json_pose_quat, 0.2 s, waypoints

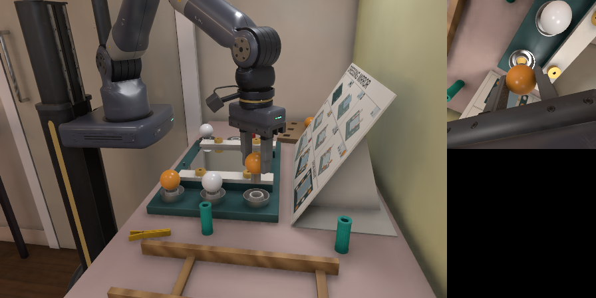R 511 -333 115, -1 -1 -100, -76 65 0, 41. Base. Camera 560 -893 375, -19 91 -37, 98 18 -5
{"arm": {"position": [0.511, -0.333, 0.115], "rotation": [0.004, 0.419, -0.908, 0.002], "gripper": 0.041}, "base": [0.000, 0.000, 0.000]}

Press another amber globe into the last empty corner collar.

{"arm": {"position": [0.512, -0.332, 0.098], "rotation": [0.004, 0.420, -0.907, 0.002], "gripper": 0.032}}
